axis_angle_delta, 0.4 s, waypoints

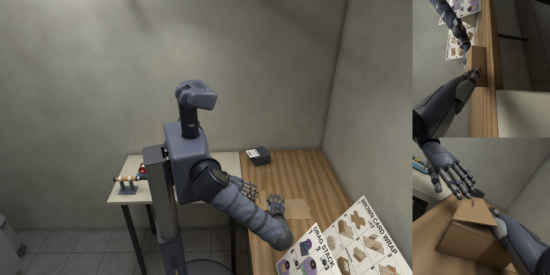R 456 30 -5, 10 47 -88, 43 77 46, 27, tips 54 104 74, 27 143 97, 5 150 106, -17 145 98, -40 123 85. L 366 199 34, 68 18 -71, -39 91 -13, 30, tips 56 -104 74, 27 -144 96, 5 -153 103, -17 -145 98, -40 -123 85. Base. Camera -96 -982 1192, 18 83 -52, 97 -25 -6

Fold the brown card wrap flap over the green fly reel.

right position: -0.1 0.1 -0.6; rotation: 0.57 -0.77 -0.28 0.5; gripper: 2.8; thumb: 0.2 -0.1 0.0; index: 0.0 0.0 0.0; middle: -0.1 0.0 0.1; ring: 0.0 0.0 0.0; little: 0.0 0.0 0.0
left position: 0.0 0.5 -0.7; rotation: 0.81 0.57 0.11 2.4; gripper: 1.5; thumb: 0.0 0.0 0.0; index: -0.1 0.1 0.1; middle: 0.8 0.9 0.6; ring: -0.1 0.0 -0.1; little: 0.0 0.0 0.0
base: 0.0 0.0 0.0
